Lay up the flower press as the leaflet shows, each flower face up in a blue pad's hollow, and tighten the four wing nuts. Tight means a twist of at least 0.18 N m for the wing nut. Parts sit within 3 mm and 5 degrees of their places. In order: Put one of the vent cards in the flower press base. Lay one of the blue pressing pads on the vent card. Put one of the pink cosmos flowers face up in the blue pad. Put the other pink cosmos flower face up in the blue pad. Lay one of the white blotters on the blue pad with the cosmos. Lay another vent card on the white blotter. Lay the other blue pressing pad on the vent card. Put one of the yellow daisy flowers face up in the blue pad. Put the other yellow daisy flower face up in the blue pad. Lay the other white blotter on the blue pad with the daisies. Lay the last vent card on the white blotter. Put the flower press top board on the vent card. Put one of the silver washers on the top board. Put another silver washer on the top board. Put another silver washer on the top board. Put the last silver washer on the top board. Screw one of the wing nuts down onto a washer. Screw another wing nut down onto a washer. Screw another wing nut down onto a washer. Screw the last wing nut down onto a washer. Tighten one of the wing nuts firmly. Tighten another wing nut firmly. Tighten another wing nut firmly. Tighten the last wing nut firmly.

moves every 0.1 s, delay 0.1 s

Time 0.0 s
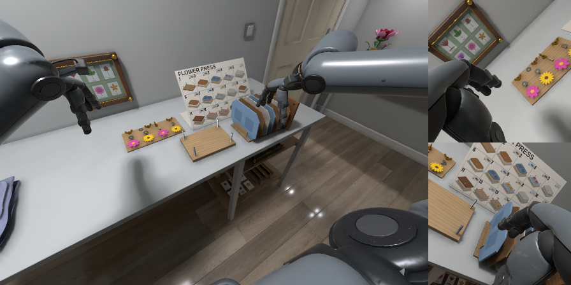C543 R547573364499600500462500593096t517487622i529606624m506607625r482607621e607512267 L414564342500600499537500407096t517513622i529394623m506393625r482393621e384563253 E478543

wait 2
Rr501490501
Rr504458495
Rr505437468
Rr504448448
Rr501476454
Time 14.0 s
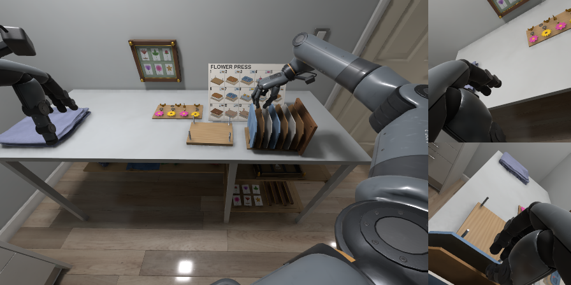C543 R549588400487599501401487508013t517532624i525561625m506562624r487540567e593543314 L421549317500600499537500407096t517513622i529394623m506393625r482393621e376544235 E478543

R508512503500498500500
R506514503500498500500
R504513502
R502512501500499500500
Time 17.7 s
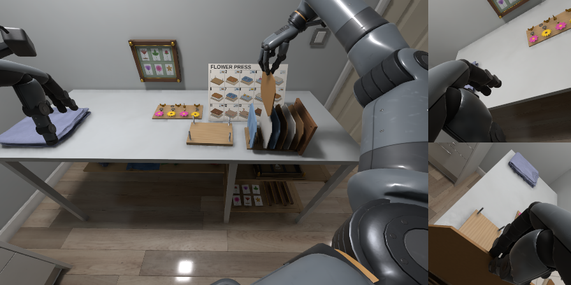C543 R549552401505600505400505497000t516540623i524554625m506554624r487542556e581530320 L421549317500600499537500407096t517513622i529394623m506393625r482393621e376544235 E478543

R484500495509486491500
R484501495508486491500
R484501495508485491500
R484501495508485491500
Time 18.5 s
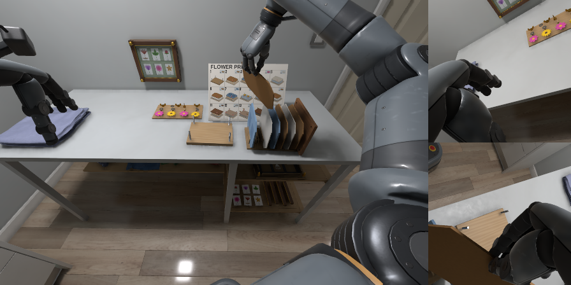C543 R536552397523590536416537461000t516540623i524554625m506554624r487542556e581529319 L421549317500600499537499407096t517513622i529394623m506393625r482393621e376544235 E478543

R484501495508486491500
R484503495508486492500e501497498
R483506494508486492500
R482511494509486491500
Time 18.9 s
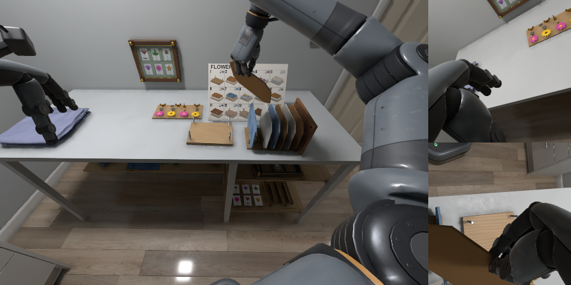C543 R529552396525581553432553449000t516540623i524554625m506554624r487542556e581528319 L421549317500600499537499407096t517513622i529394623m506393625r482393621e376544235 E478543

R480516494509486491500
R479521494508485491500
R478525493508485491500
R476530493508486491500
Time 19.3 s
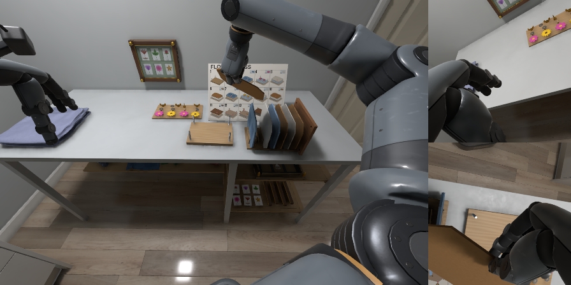C543 R520558394522570568453569445000t516540623i524554625m506554624r487542556e581530319 L421549317500600499537499407096t517513622i529394623m506393625r482393621e376544235 E478543

R475533493508486491500t505527488i499484493m500489495r500501500
R474537493508486491500
R473539493508485492500e493510506
R474541493508485492500
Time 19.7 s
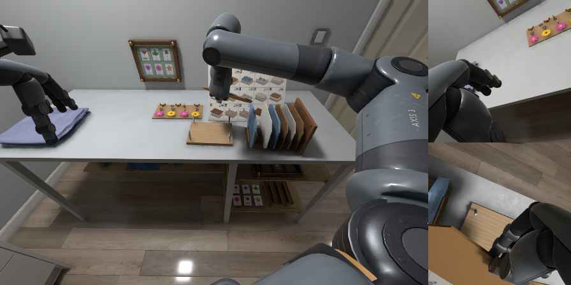C543 R509573391515558580475581446000t517540623i524554625m506554624r486543556e579534322 L421549317500600499537500407096t517513622i529394623m506393625r482393621e376544235 E478543

R475542493508486492500
R480544494507489493500
R487543496505493495500
R494537498502496498500
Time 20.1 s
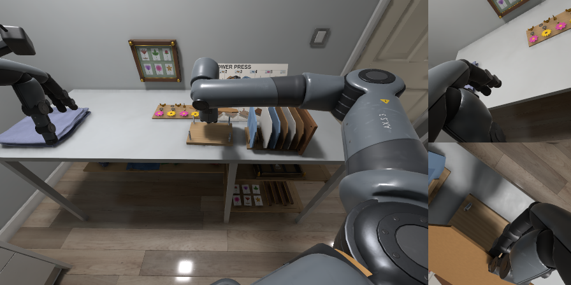C543 R498591389504547588496588453000t517540623i524554625m506554624r486543556e575541325 L421549317500600499537500407096t517513622i529394623m506393625r482393621e376544235 E478543

R498528499
R500515499
hold
hold
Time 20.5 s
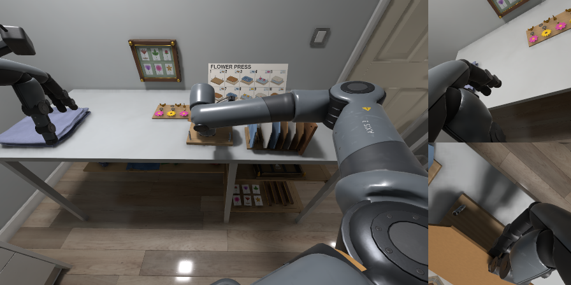C543 R496603388502545589499589455000t517540623i524554625m506554624r486543556e573546326 L421549317500600499537500407096t517513622i529394623m506393625r482393621e376544235 E478543

hold
R499507503
R497514505500501499500
R496519506
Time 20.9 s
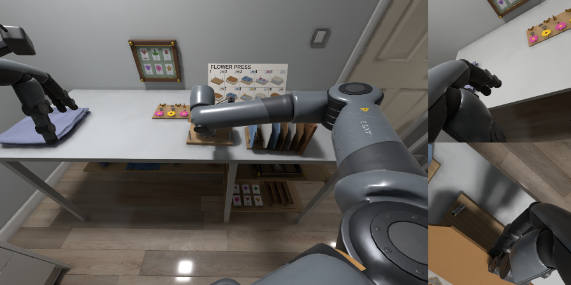C543 R496606389502546589499589454000t517540623i524554625m506554624r486543556e573547326 L421549317500600499537500407096t517513622i529394623m506393625r482393621e376544235 E478543

R496519507500501499500e491507504
R497516505e493503503
R498513503e495503503
R500510502e498506501
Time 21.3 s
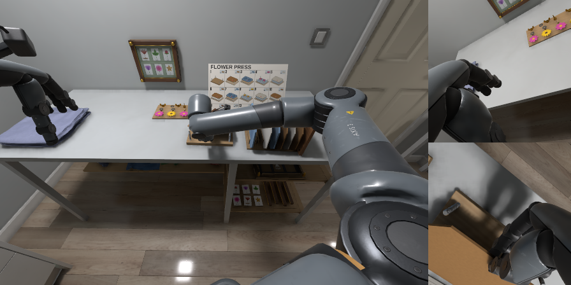C543 R494614391504546589499589454000t517540623i524554625m506554624r486543556e569550328 L421549317500600499537499407096t517513622i529394623m506393625r482393621e376544235 E478543

R501509501e499504501
R500506501e499502500
Re499501501
hold
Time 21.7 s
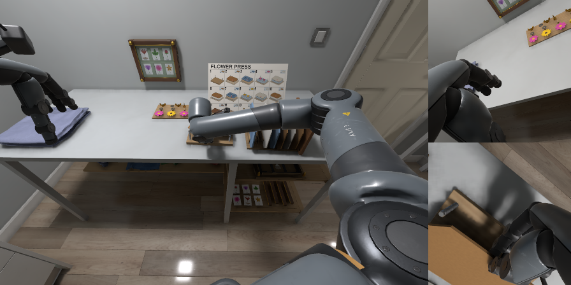C543 R494616392504546589499589454000t517540623i524554625m506554624r486543556e568551328 L421549317500600499537500407096t517513622i529394623m506393625r482393621e376544235 E478543

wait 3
Rt503514495i499492497m500494497
Rt501500500i500499500m500499500
Rt500499500i500501500m500501500
Rt500499500i500502500m500502500
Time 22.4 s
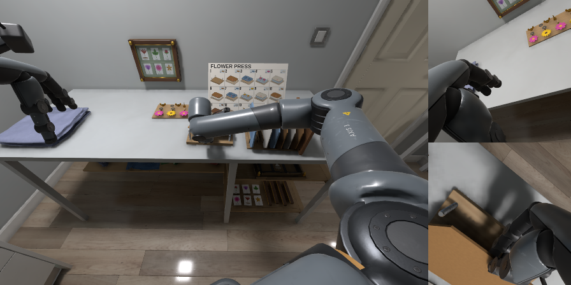C543 R494616392504546589499589454000t517538624i524555625m506554625r486543556e568551328 L421548317500600499537500407096t517513622i529394623m506393625r482393621e376544235 E478543

Rt500499500i500502500m500502500
Rt500498500i500503500m500503500
Rt500494500i501506500m500505500r500499504
Rt500496500r500499505
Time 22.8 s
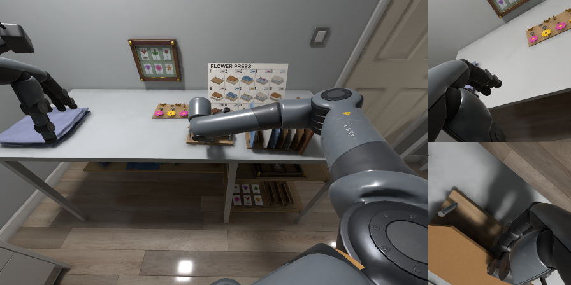C543 R494616392504546589499589454004t517536624i524557625m506557625r486543556e568551328 L421548317500600499537499407096t517513622i529394623m506393625r482393621e376544235 E478543

Ri500503500r500499505
Rr500499505
Rr500499505
Rr500499504
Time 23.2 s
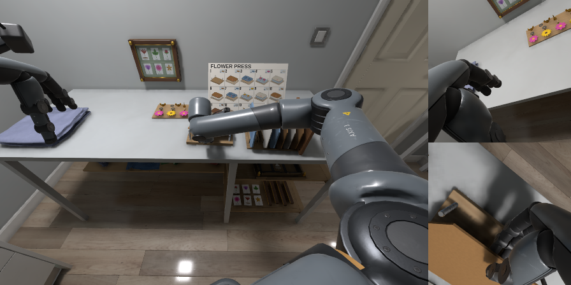C543 R494616392504546589499589454013t517532624i525562625m506561625r487541562e568551328 L421548317500600499537500407096t517513622i529394623m506393625r482393621e376544235 E478543

R500504498
R500511497
R500515496
R500515497
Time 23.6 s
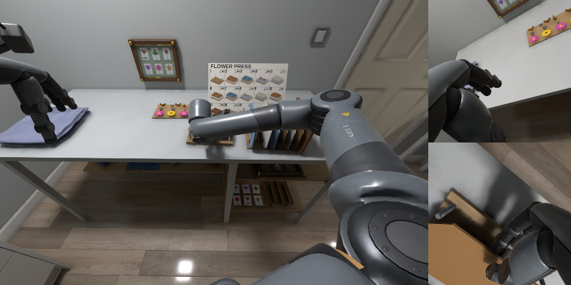C543 R494618391504546589499589454013t517532624i525562625m506561625r487540566e568552328 L421548317500600499537500407096t517513622i529394623m506393625r482393621e376544235 E478543

R500512496
R500509494
R500505493
R500502491
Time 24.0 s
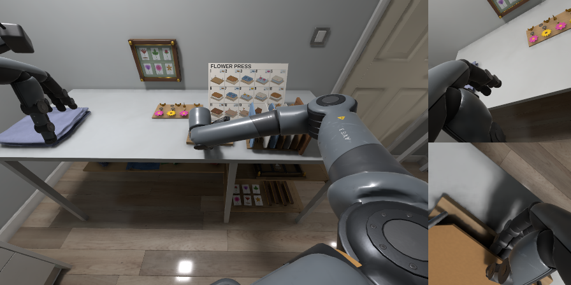C543 R494624389504546589499589454013t517532624i525562625m506561625r487540566e568555328 L421548317500600499537499407096t517513622i529394623m506393625r482393621e376544235 E478543

R500496489
R499487487
R499480487
R499478489
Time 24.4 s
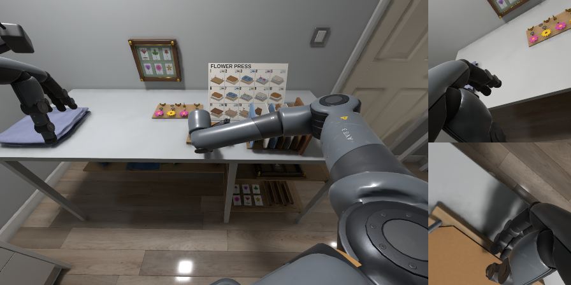C543 R494622385504546589499589454013t517532624i525562625m506561625r487540566e569554327 L421548317500600499537499407096t517513622i529394623m506393625r482393621e376544235 E478543

R500483492
R500492497
R500498500
hold
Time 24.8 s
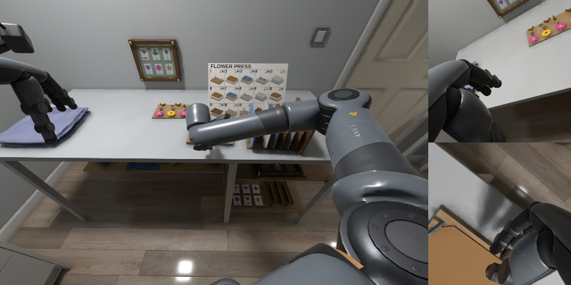C543 R494615381503546589499589454013t517532624i525562625m506561625r487540566e571551327 L421548317500600499537500407096t517513622i529394623m506393625r482393621e376544235 E478543

hold
R503492501499503502500t500499500i500501500m500501500
R507483503497507504500
R511474505494510506500
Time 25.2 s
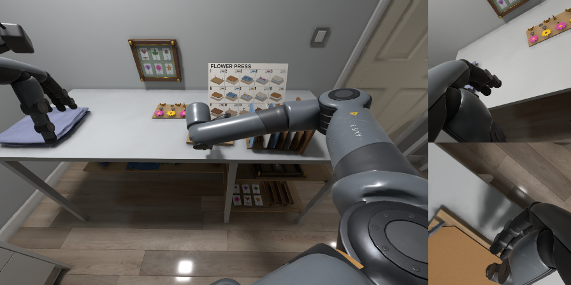C543 R494614381505546589498589454013t517532624i525562625m506561625r487540566e572550327 L421548317500600499537499407096t517513622i529394623m506393625r482393621e376544235 E478543

R514468506492513508500
R516464508492514509500
R516464508492514509500
R516466507492514509500e508485495
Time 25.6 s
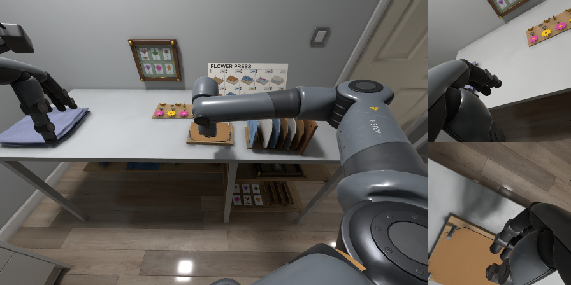C543 R500601384514556581479582447015t517531624i525563625m506562625r487540566e576544325 L421548317500600499537500407096t517513622i529394623m506393625r482393621e376544235 E478543

R516469508492514509500e507485495
R517474509492515509500
R517479508492515509500
R517483509492514509500
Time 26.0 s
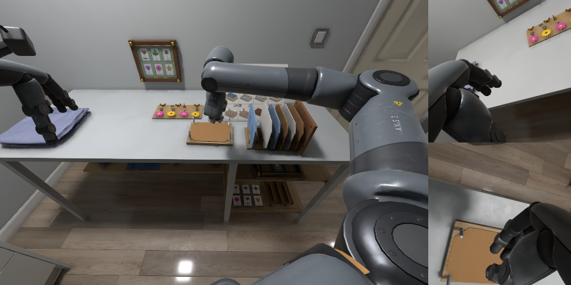C543 R508588387522568570456571445015t517531624i525563625m506562625r487540566e580539323 L421549317500600499537500407096t517513622i529394623m506393625r482393621e376544235 E478543

R519489509492514509500
R520494509492514509500
R519497509492514509500
R520499509492514509500
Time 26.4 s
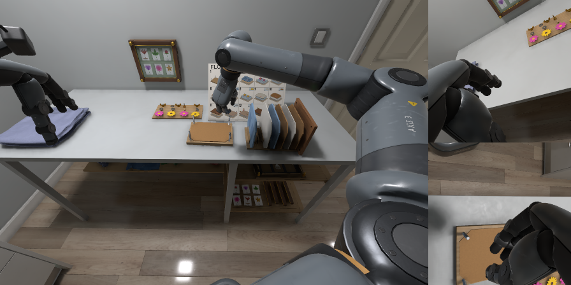C543 R516583390525580555435556448015t517531624i525563625m506562625r487540566e583538321 L421549317500600499537500407096t517513622i529394623m506393625r482393621e376544235 E478543

R520500509492515509500
R519500509492514509500
R519500509492514509500
R519501508492514509500
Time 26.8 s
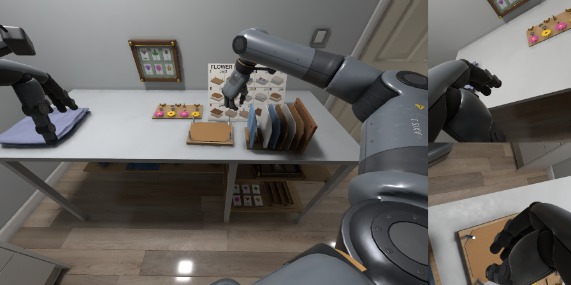C543 R524583394524589539418540458015t517531624i525563625m506562625r487540566e585539319 L421549317500600499537500407096t517513622i529394623m506393625r482393621e376544235 E478543

R519502508492514509500
R518503508492514509500
R518504508492514509500
R517504508492514509500e502499498
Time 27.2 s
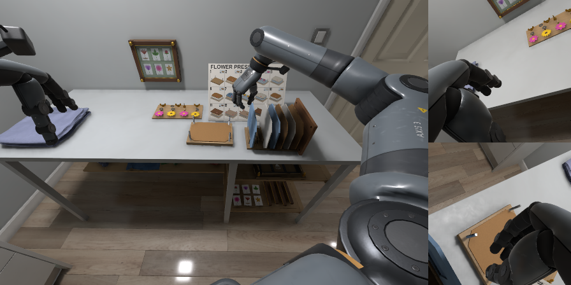C543 R532584397517596522406523474015t517531624i525563625m506562625r487540566e587540319 L421549317500600499537500407096t517513622i529394623m506393625r482393621e376544235 E478543

R517505508492514509500e502502498
R518505508493514508500e502503499
R517506507493514508500e503505498
R514504506494511507500e501504500
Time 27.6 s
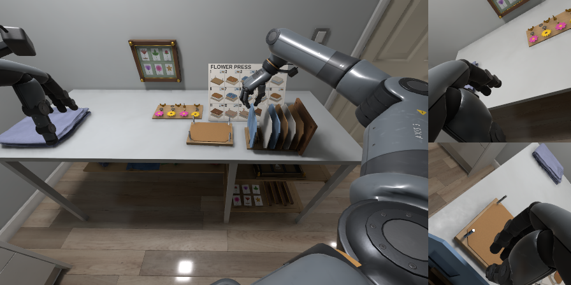C543 R540587400507599508401508493015t517531624i525563625m506562625r487540566e588541318 L421549317500600499537500407096t517513622i529394623m506393625r482393621e376544235 E478543

R510503504495508505500
R505501502
R501500500
R499500499500500500500
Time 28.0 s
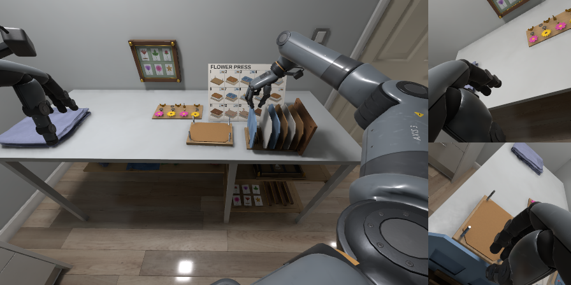C543 R544588402500600500400500505015t517531624i525563625m506562625r487540566e588543318 L421549317500600499537500407096t517513622i529394623m506393625r482393621e375544235 E478543

hold
R500501500
R500506500
R500512500
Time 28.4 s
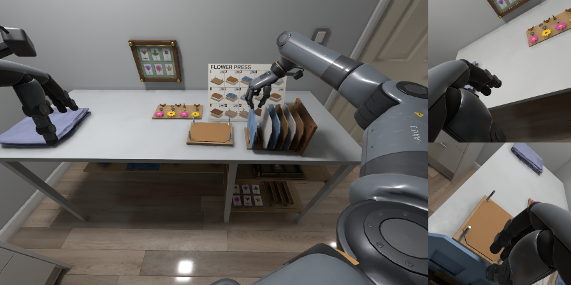C543 R544589402500600500400500505015t517531624i525563625m506562625r487540566e588543318 L421549317500600499537500407096t517513622i529394623m506393625r482393621e376544235 E478543

R500514500
R500513500
R500512500
R500511500
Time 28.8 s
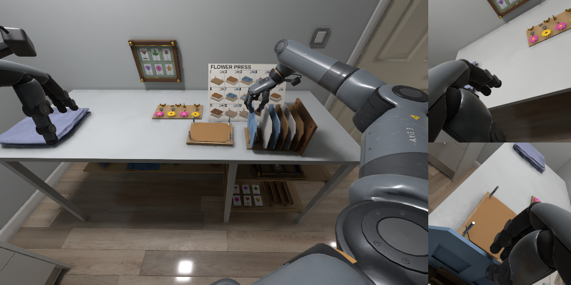C543 R544595402500600500400500505015t517531624i525563625m506562625r487540566e588545318 L421549317500600499537500407096t517513622i529394623m506393625r482393621e376544235 E478543

R500507500
hold
hold
Rt500504500i500495500m500497500
Rt500506500i499493500m500495500
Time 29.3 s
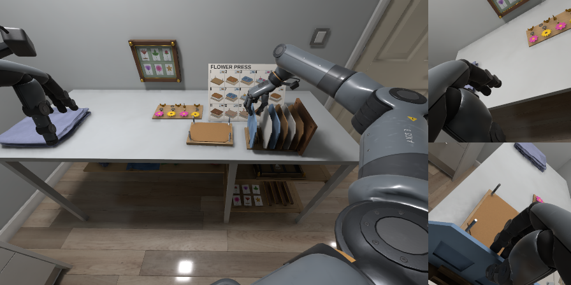C543 R544597402500600500400500505015t517531624i525563625m506562625r487540566e588546318 L421549317500600499537500407096t517513622i529394623m506393625r482393621e376544235 E478543

Rt500506500i499493500m500495500
Rt500506500i499492499m500494500
Rt500506500i500496499m500494500
Rt500501499i500498499m500494499
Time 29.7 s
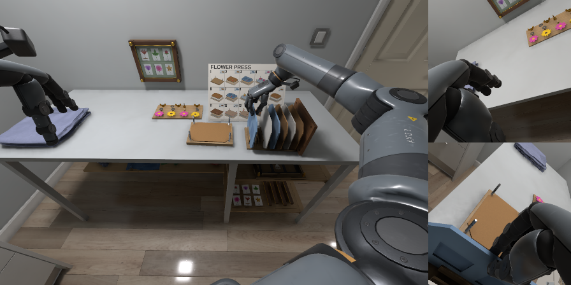C543 R544597402500600500400500505003t517537624i524556626m506557625r487540566e588546318 L421549317500600499537500407096t517513622i529394623m506393625r482393621e376544235 E478543

Rt501512495i499492497m500496497r500500499
Rt503523490i499487495m500492494r500500497
Rt504531486i499484494m500488493
R500498500i499484493m500488493r500500497
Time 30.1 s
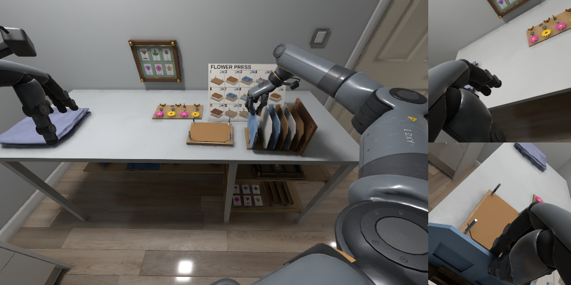C543 R544597402500600500400500505001t516538624i524554625m506555624r487540565e588546318 L421549317500600499537499407096t517513622i529394623m506393625r482393621e376544235 E478543

R500490500r500500497
R500481500t505528487
R500472500r500500497
R500464499
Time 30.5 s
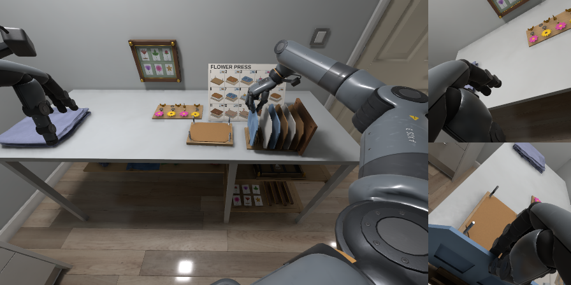C543 R544593402500600500400500505000t516538623i524554625m506555624r487540561e588545318 L421549317500600499537499407096t517513622i529394623m506393625r482393621e376544235 E478543

R500455499r500501497
R499450499e492482502
R499448500e488480503
R499449500r500501499
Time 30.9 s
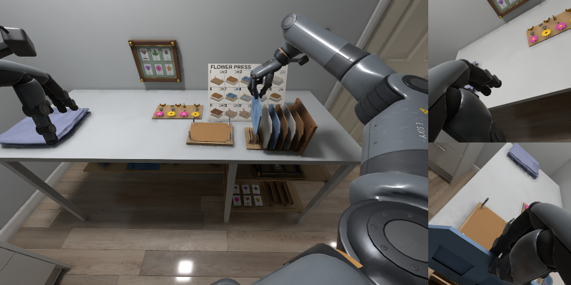C543 R544574402500600500400500505000t516539623i524554625m506555624r487541558e586539319 L421549317500600499537500407096t517513622i529394623m506393625r482393621e375544235 E478543

R495454498502496498500
R490462496504492495500
R485478495506489493500
R482494494508487491500
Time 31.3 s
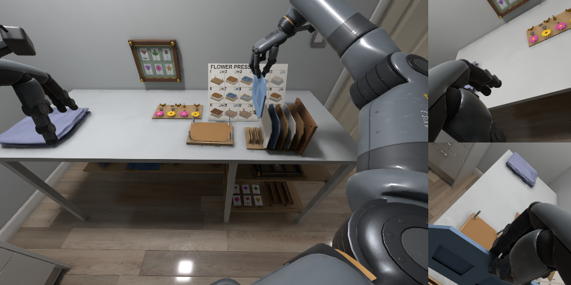C543 R542554401503600503400503500000t516539623i524554625m506555624r487542557e580532321 L421549317500600499537500407096t517513622i529394623m506393625r482393621e376544235 E478543

R482502494508487491500
R482503494508487491500
R482502493508486491500
R482502493508486491500e499496499
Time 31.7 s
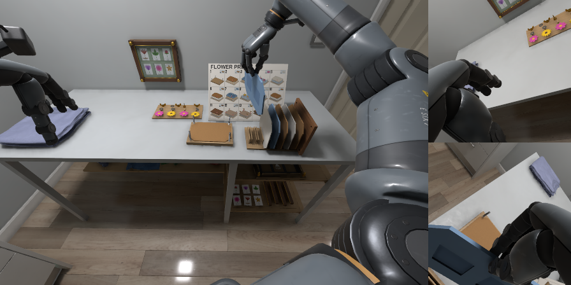C543 R534553399515597517403518481000t516539623i524554625m506555624r487542557e579531321 L421549317500600499537499407096t517513622i529394623m506393625r482393621e376544235 E478543

R482502493508486491500
R482502493508486492500
R482503493507486492500
R483506493507486491500
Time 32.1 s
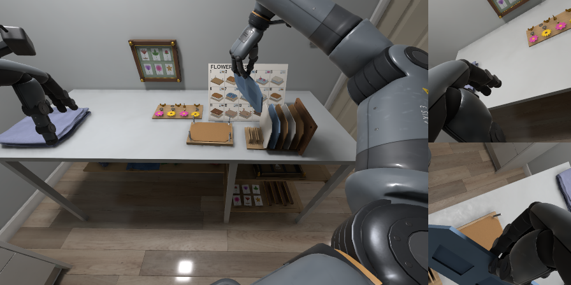C543 R527554396522592533413534464000t516539623i524554625m506555624r487542557e578530321 L421549317500600499537499407096t517513622i529394623m506393625r482393621e376544235 E478543

R483508493508486491500
R482511493508486491500
R483513493508486491500
R483516494508486492500
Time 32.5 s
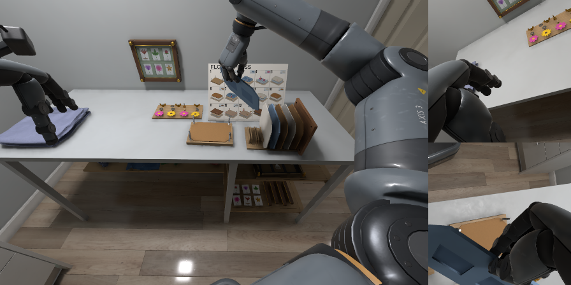C543 R519557394525584549428550452000t516539623i524554625m506555624r487542557e577530322 L421549317500600499537499407096t517513622i529394623m506393625r482393621e376544235 E478543

R483519494508487492500
R483522493508487491500
R483523493508486491500e499502501
R484524494508486491500e499503501
